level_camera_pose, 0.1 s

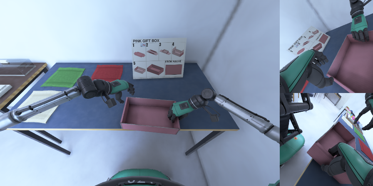R 198 544 284, -5 100 -1, -100 -5 -8, 10, tips 15 32 125, 22 57 126, 4 57 126, -12 54 122, -28 56 109. L -66 422 352, 17 97 16, -68 23 -69, 51, tips 15 -14 124, 21 -80 125, 4 -80 125, -13 -80 122, -28 -82 109. Base. Head 0 44. Camera 576, 0 74 67, 100 0 0
R549636321495600499400495492010t500500500i500500500m500500500r500500500l500500500 L483605338517597516432523431051t500500500i500500500m500500500r500500500l500500500 B500500500 E500500

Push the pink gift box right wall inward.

R550636321495600499400495492007m500494499r500498500l500498500 Ll500500499 E501500
